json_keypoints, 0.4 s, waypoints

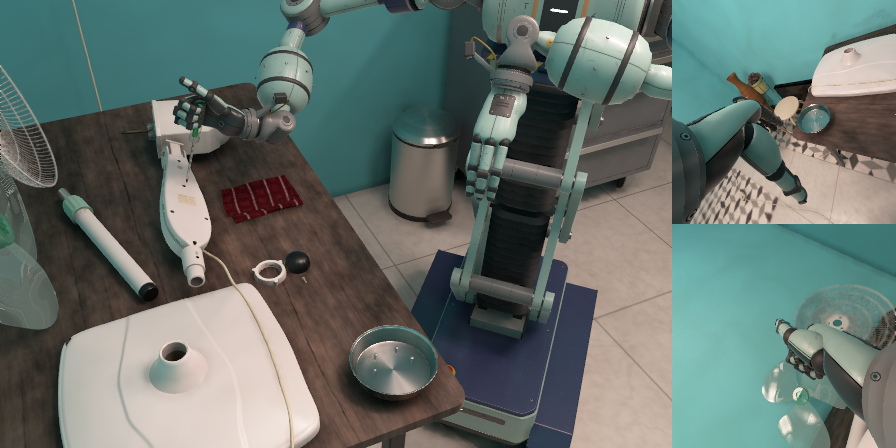R 525 -614 272, 96 -11 24, -17 -95 27, 0, tips 62 97 79, 22 49 71, 5 49 73, -12 46 69. L 517 -42 298, 0 0 -100, -100 0 0, 96, tips 15 12 123, 21 -106 124, 4 -106 125, -13 -107 122. Camera 1496 97 982, -71 -29 -64, -38 93 0
{"right": {"points": [409.5, -601.6, 243.5, 526.9, -605.0, 269.8, 523.5, -623.9, 275.2], "thumb": [62.0, 96.5, 79.2], "index": [21.9, 48.9, 70.7], "middle": [5.1, 49.0, 72.9], "ring": [-12.0, 46.1, 68.8]}, "left": {"points": [517.0, -42.1, 417.9, 459.3, -42.1, 297.7, 575.3, -41.9, 298.0], "thumb": [15.1, 12.0, 123.1], "index": [21.1, -105.7, 124.2], "middle": [4.0, -106.2, 125.3], "ring": [-12.5, -106.9, 121.6]}}

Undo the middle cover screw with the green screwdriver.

{"right": {"points": [417.0, -588.9, 239.8, 528.9, -619.2, 272.5, 521.0, -637.1, 276.8], "thumb": [62.0, 96.5, 80.2], "index": [21.7, 49.3, 68.8], "middle": [5.1, 49.8, 72.9], "ring": [-12.0, 46.2, 68.0]}, "left": {"points": [517.2, -41.8, 417.9, 459.5, -41.9, 297.7, 575.5, -41.7, 298.1]}}
